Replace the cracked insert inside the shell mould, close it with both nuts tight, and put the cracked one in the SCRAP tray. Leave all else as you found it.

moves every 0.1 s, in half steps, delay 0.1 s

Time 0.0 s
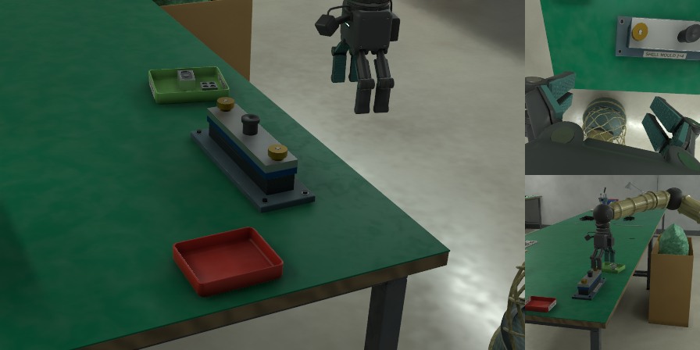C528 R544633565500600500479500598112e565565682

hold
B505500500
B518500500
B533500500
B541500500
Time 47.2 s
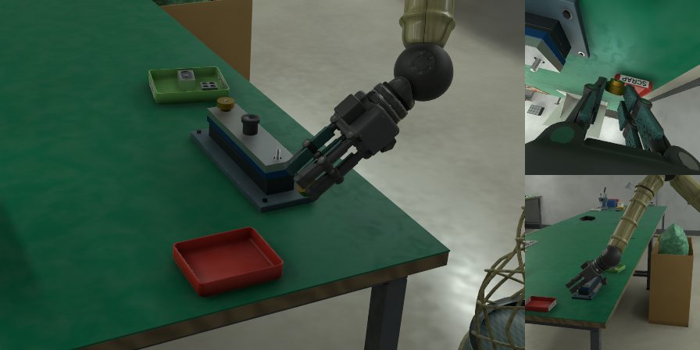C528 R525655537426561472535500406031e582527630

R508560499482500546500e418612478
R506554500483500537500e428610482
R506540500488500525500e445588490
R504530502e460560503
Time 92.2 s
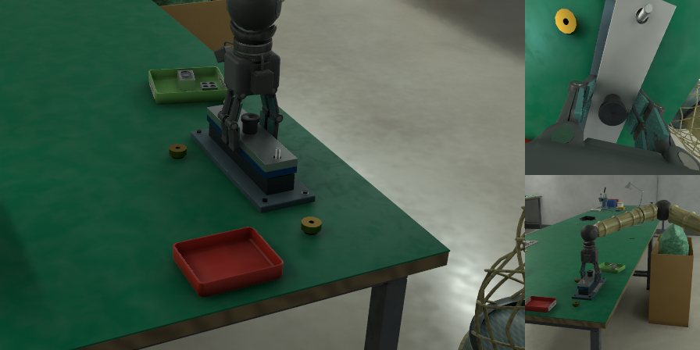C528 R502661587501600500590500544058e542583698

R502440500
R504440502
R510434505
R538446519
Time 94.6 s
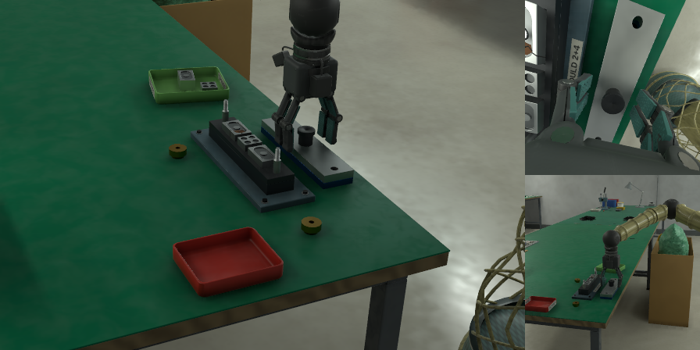C528 R528666600500600499590500544072e546582715

R478412500
R456420499500500500493
R432446497
R411472497500500500495
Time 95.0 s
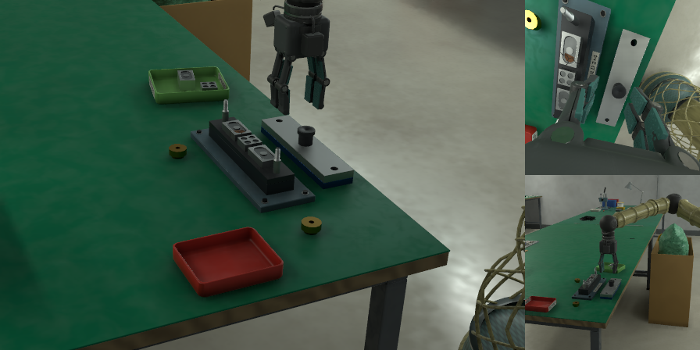C528 R521648600500600499590500544055e548574716

R403492496
R407500497
R432506497
R458510497
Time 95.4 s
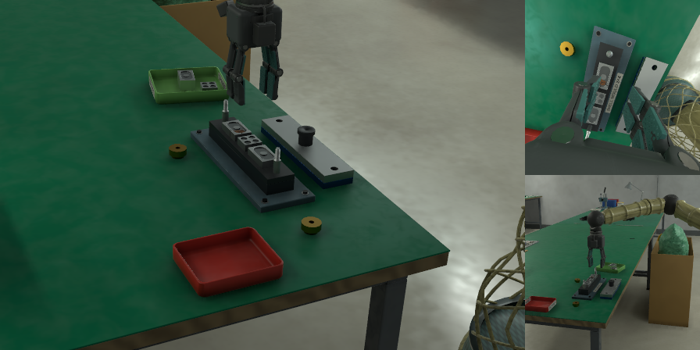C528 R501646600501600500590499544050e547575710

R478510500
R490506501
hold
hold
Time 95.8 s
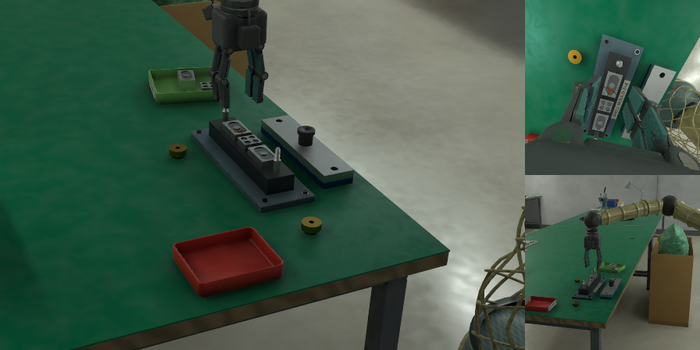C528 R496648600501600500590500544050e546577708

hold
hold
hold
R500522498500500500497
R500544496500500500495
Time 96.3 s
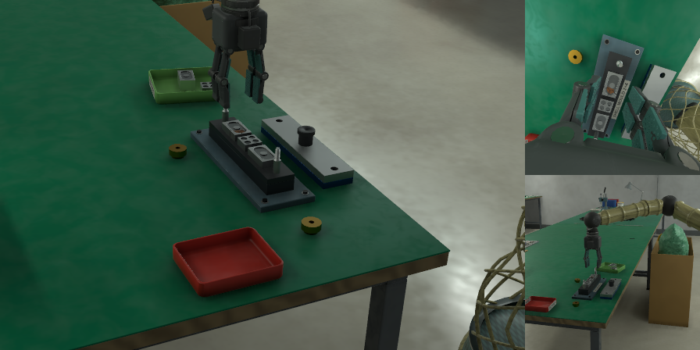C528 R496650600500600500590500544049e545577708

R500554496e492528499
R502550498e492528499
R502540500e494522498
R500528500
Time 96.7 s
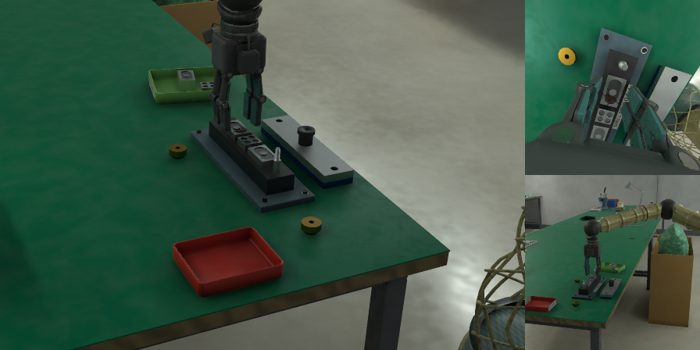C528 R496659599500600500590500544045e544582708

R500516498
hold
hold
R502498500500500500460
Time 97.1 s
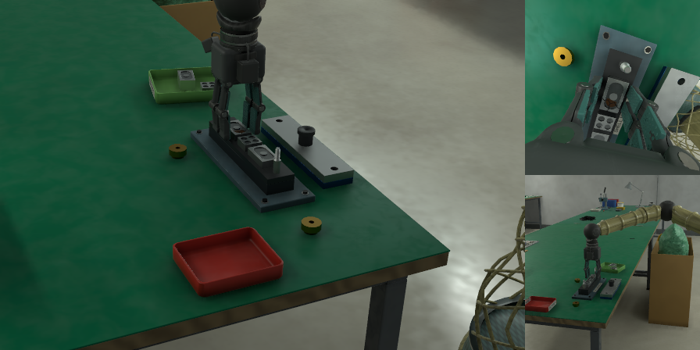C528 R496662599500600500590500544045e543584707

R502498500500500500460
R500500500500500500460
hold
hold
hold
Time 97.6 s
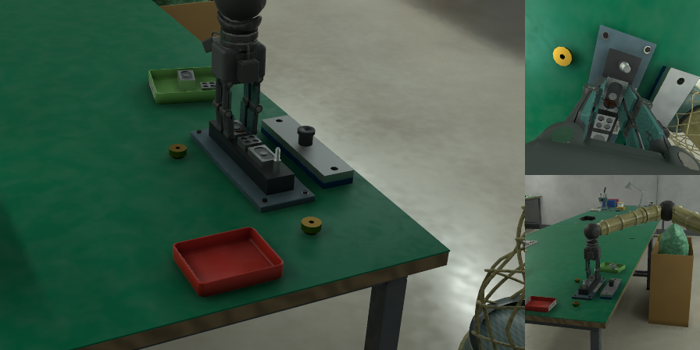C528 R496662599500600500590500544032e543584707

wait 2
R500482500
R500464500
R500442496
R501430486
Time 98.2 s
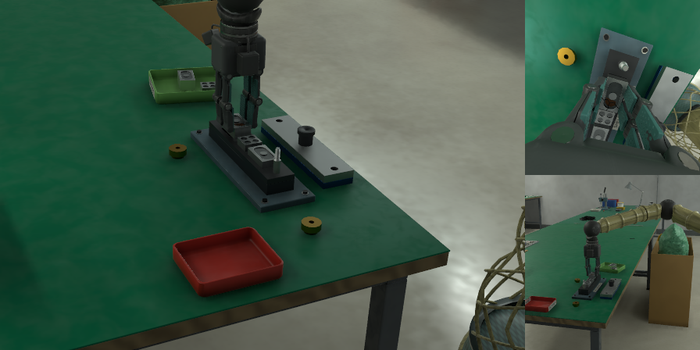C528 R496658599500600500590500544032e544582708

R501428458
R502440426
R502466404
R504488395500502500500
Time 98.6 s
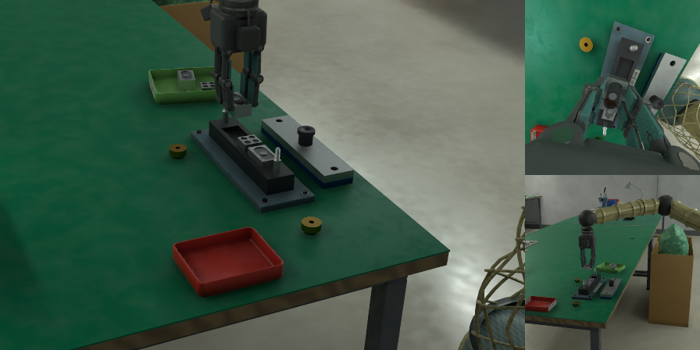C528 R496644588501600500590500544032e544576700

R502498394
R502498394
R503498391
R503500391
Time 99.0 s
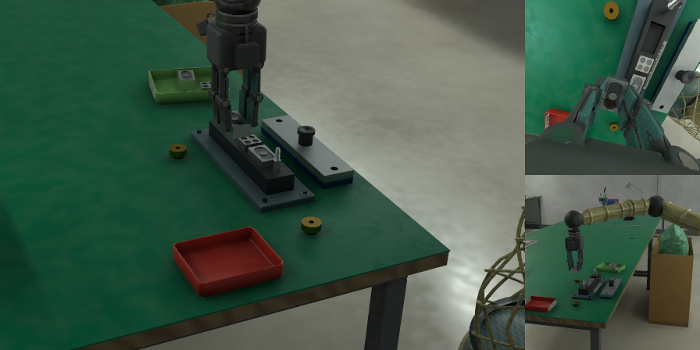C528 R496644562501600500590499543032e542576672

R502500394
R502500394
R501498392500502502500
R502500394
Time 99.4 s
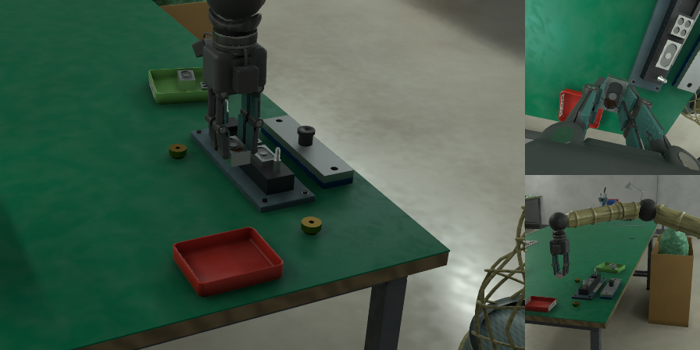C528 R496644541501600500590499543032e544578654

R504500393
R502504396
R500524404
R502548420
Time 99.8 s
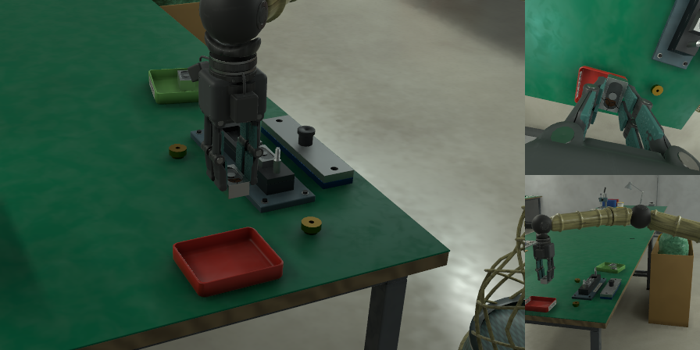C528 R496644518501600500591499542032e550584627

R500556452
R499550482
R498528500
R498508502498502500500
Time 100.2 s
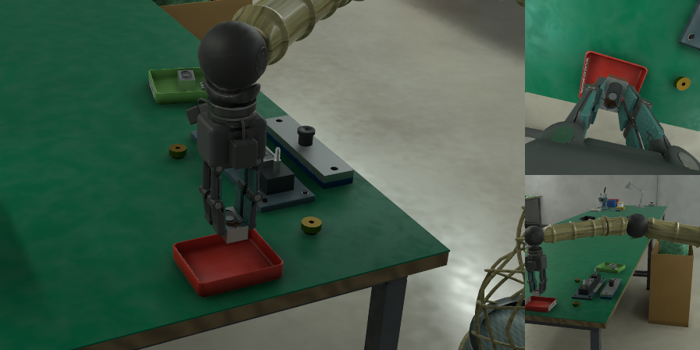C528 R496656509500600500591499542032e556593613

hold
R502496502
hold
hold
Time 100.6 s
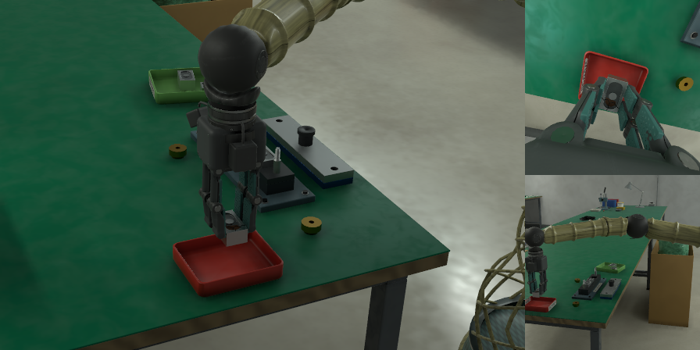C528 R496656509500600500591500542032e555593614

R500520500
R500542498
R500552498
R500546500
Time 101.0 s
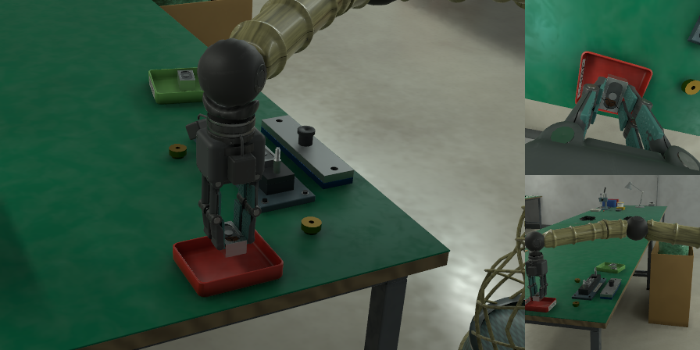C528 R496662509500600500591500542032e555596614

R500536502
R500526502500500500513
R500514500
hold
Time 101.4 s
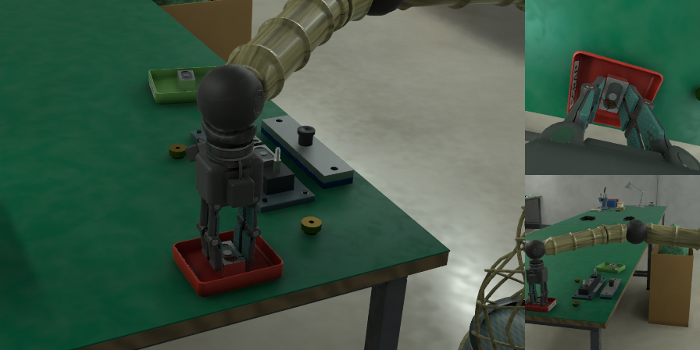C528 R496670510501600500591500542045e554601614

hold
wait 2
R500472500
R500442502
R500416506500502500500
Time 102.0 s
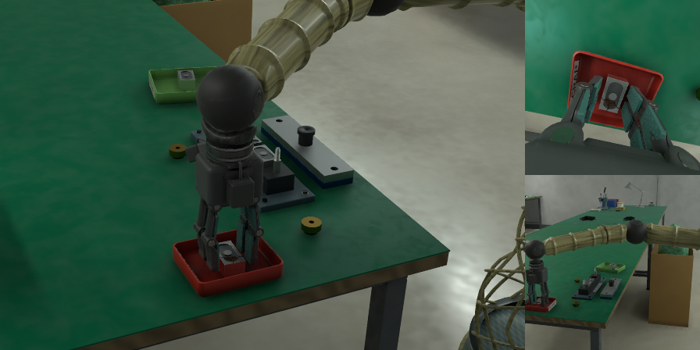C528 R496668509501600500591500542045e554600614

R499408516500504500500
R493416541500504500500
R487436569500504500500
R481464592500504500500
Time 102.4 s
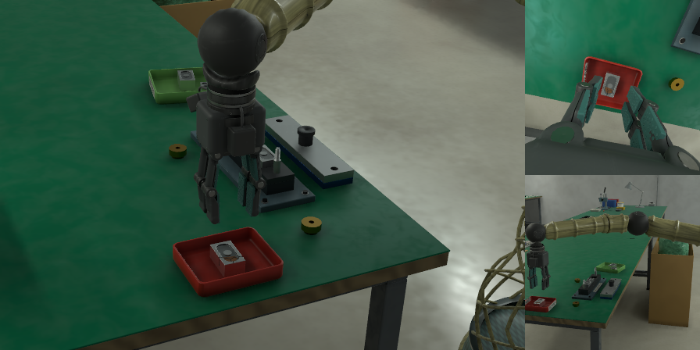C528 R495650514500600500592500540045e553589619

R480486600500504498500
R480496604500504498500
R482500606502504498503
R482500606502504498500
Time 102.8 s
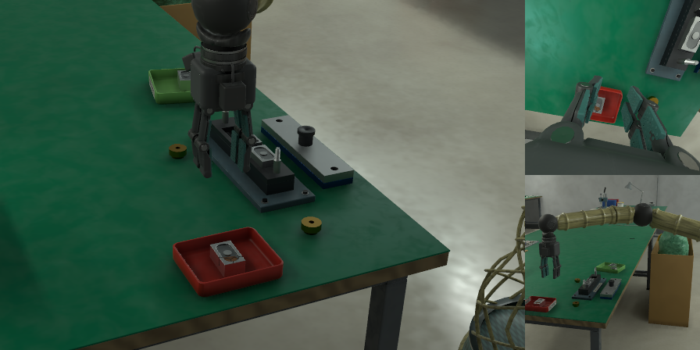C528 R491645537500600499593501537045e544581648

R480500604500504500500
R480500604500504500500
R480500606502504498500
R482502604502504498500
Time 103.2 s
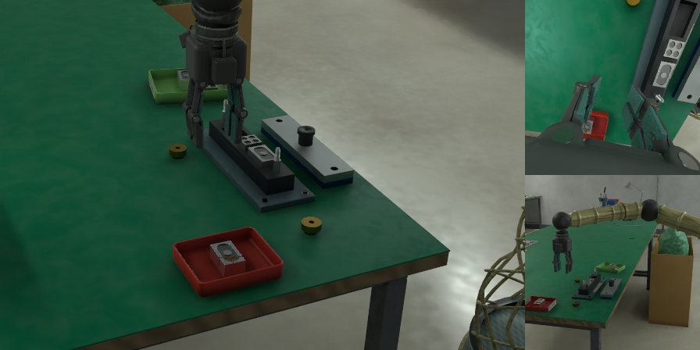C528 R488645557499600499594501534048e542579665

R482502602500504500500
R480498604500504500500
R480498604502504498500
R482500602502504498500
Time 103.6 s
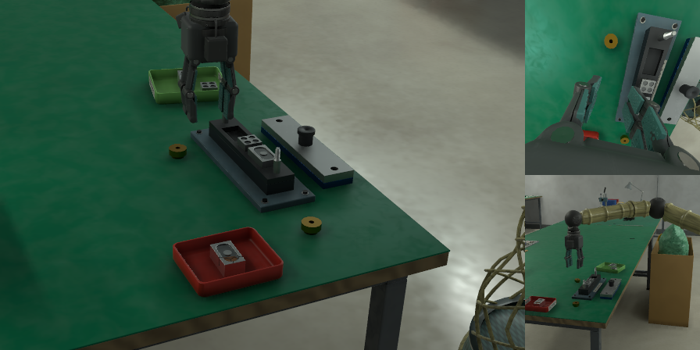C528 R484645580500600499595501531048e542578685

R482500602
R482498604500504500500
R482498604
R482500602502504500500
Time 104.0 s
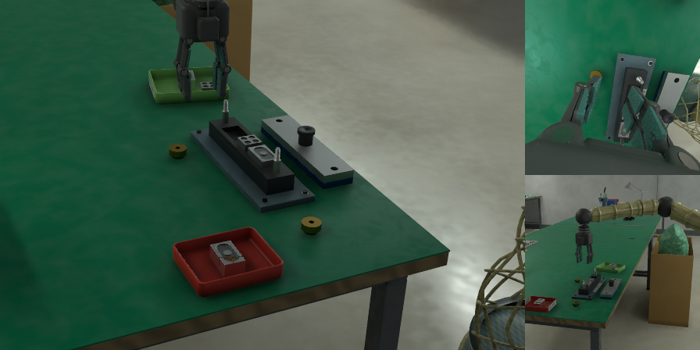C528 R480645603500600499596500529048e544578704

R482500602502504500500
R480498602500504500500
R480498604500504500500
R482500602502504500500
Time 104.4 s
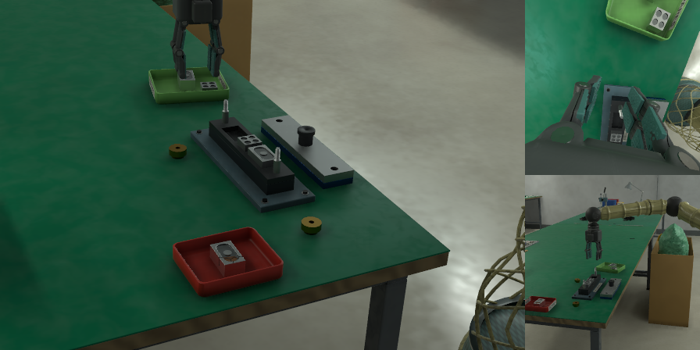C528 R476645628500600499597500525048e550579725

R482500602502504498500
R482498602500504498500
R482498604500504500503
R482498602
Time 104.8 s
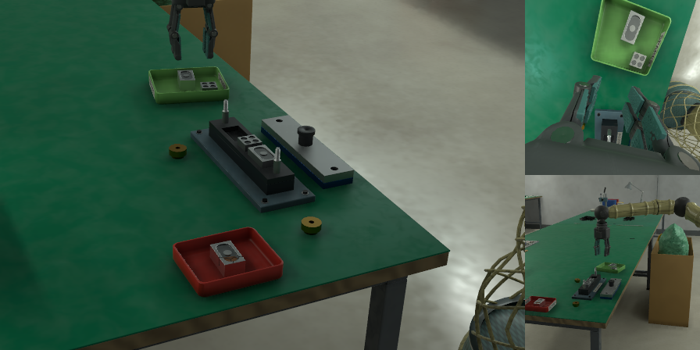C528 R472645651501600499597500523048e557580739

R482502600502504500500e526518554
R483520592502506500500
R486542577
R492548545500504500500
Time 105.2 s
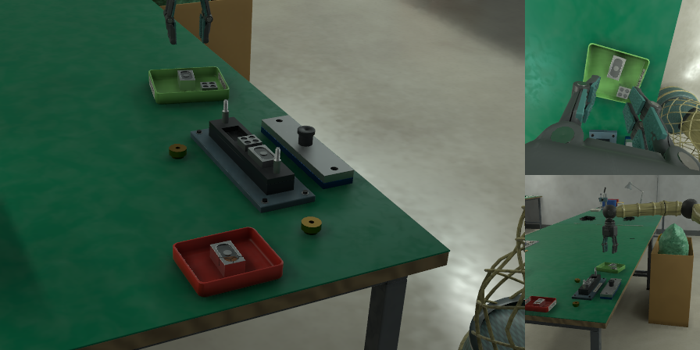C528 R469647670500600500598500520051e561584747

R497542516
R500526502
R502510500
R502502500
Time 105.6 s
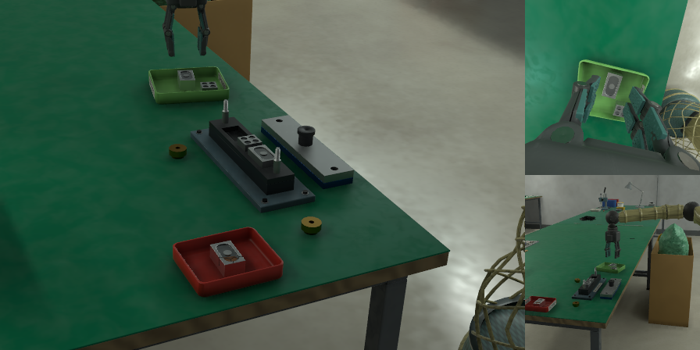C528 R468656676501600500598499518051e562587750

hold
R500500498
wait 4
R502498498
hold
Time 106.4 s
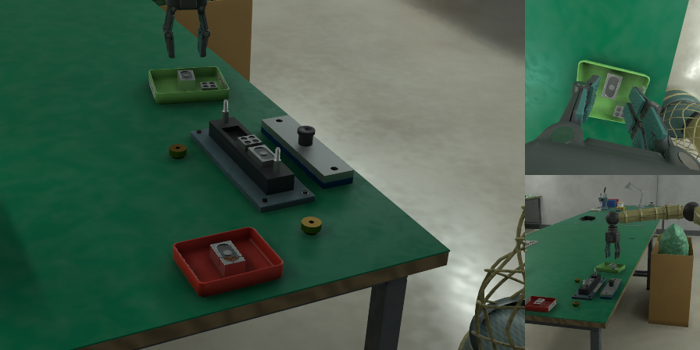C528 R468656677501600500598500518051e562588750

hold
hold
R502520496500500500496
R502540494500500500494
R502550494
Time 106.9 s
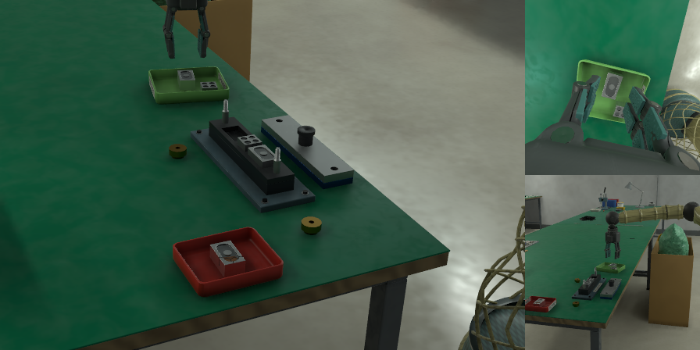C528 R468657676500600500598500518051e562588750

R500544494
R500534496
R502526498
R502516500
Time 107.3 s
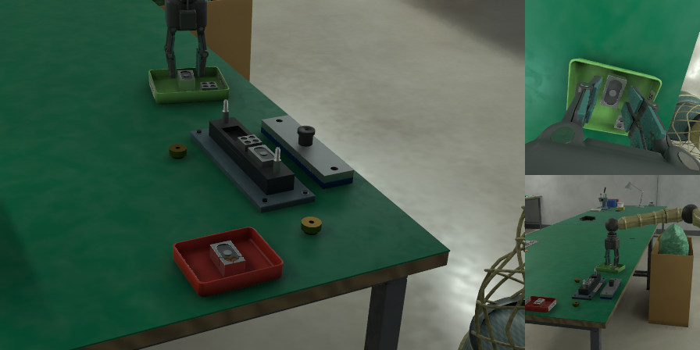C528 R468668675501600500598499518045e560592749

hold
hold
R500498498500502500460
R500498500500502500460
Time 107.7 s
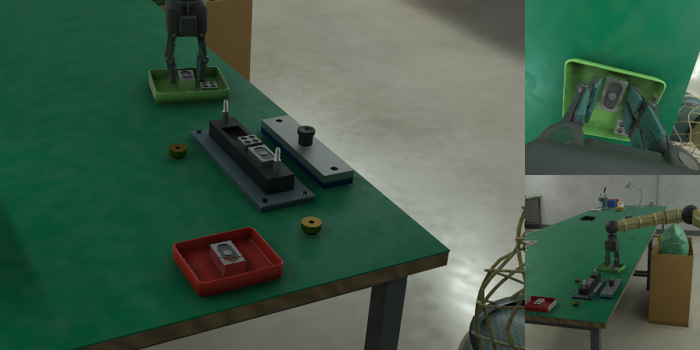C528 R468670675501600500598499518045e560592750

R500498500500500500460
R502498500500500502490
R502498498500500502490
R500498498500500500490
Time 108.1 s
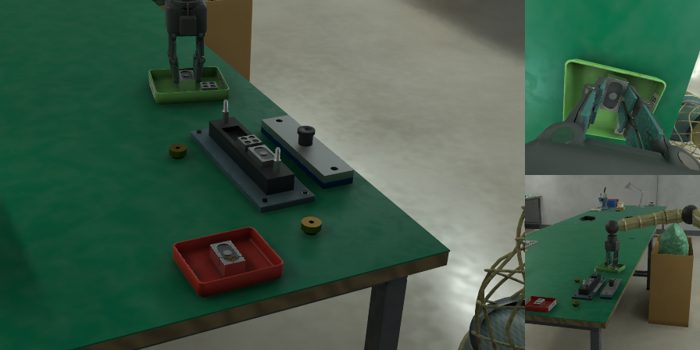C528 R468669675500600500598500517032e560592750

hold
hold
R502498500
hold
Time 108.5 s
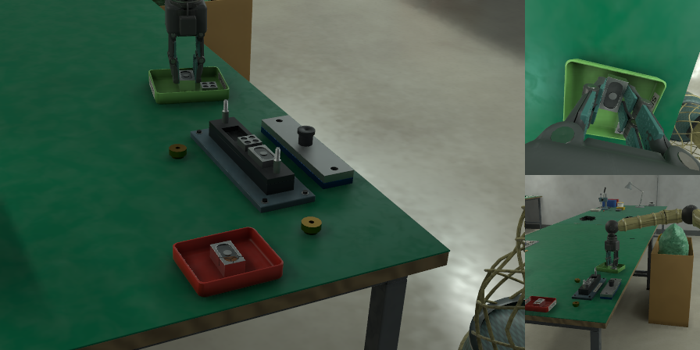C528 R468669675500600500598500517032e560592749

hold
hold
R500476500
R500452498
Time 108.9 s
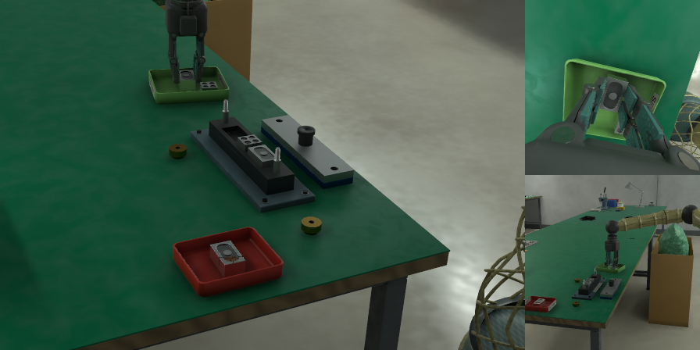C528 R468669675500600500598500517032e560592750

R502426496500496500500
R505414492502494500500
R512410473502492500500
R520418448500490500500e494472480
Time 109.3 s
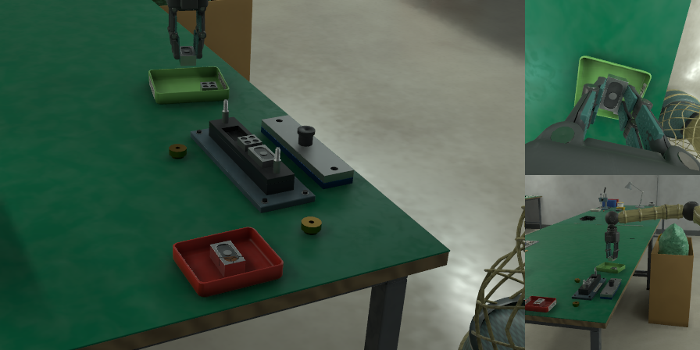C528 R469654674500600500598500520032e561587750

R530444421500490500500
R537472407500492500500
R540490399500492500500
R540496399500492500500
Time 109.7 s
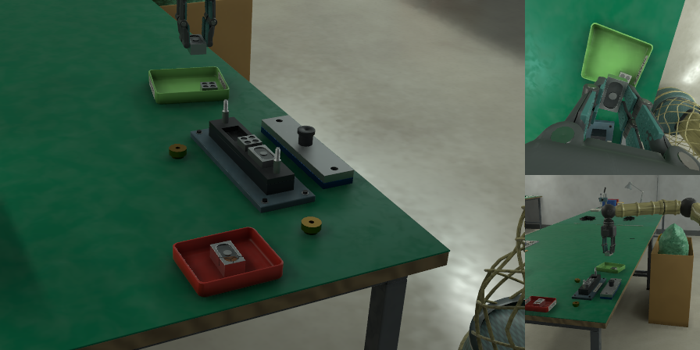C528 R475644657500600500596500527032e559581744

R540498399500492500500
R538498399500492500500
R540498399500492500500
R540498399498492498500e475498442
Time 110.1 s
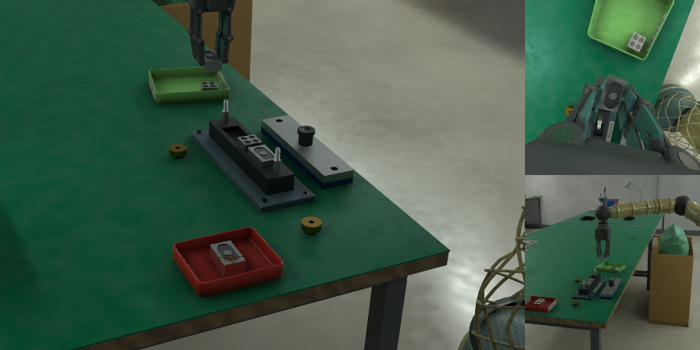C528 R484644632500600501594500534032e553577729

R540498399498492498500
R538500401500492500500
R538502401500492502500
R539512405500492500500
